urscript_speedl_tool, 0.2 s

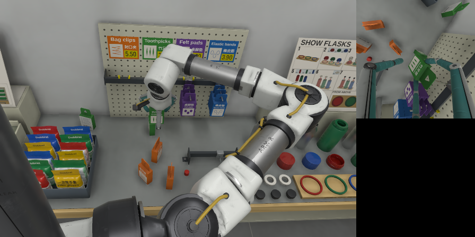R -15 714 708, -3 91 42, -6 -42 91, 68, tips 0 -47 200, 35 17 200, -30 18 200. Base. Camera 925, 6 72 70, 100 -9 0

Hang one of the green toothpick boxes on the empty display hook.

speedl(in_tool([0.002, 0.025, 0.008, 0.04, -0.01, 0.03]), a=5)
rq_move(177)
set_thumb([0.000, 0.000, 0.000])
set_index([0.000, 0.000, 0.000])
set_middle([0.000, 0.000, 0.000])
set_base([0.000, 0.000, 0.00])
